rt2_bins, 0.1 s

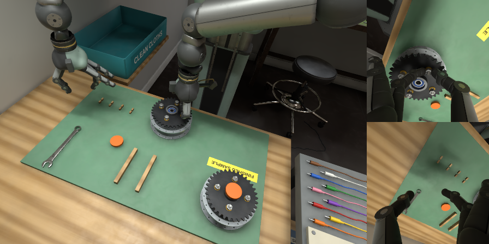R 466 -390 145, -1 0 -100, -64 77 0, 58, tips 0 -39 145, 23 103 129, 0 37 146, -23 101 131. L 386 -52 100, 0 0 -100, 89 46 0, 9, tips 0 16 144, 23 -96 135, 0 -11 145, -23 -99 132. Base. Camera 869 65 626, -64 -15 -76, -34 94 10

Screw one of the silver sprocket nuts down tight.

0 128 128 128 128 128 128 137 128 128 128 128 128 128 128 128 128 128 128 128 128 128 128 128 128 83 255 128 127 128 128 129 130 128 128 128 128 129 129 128 128 128
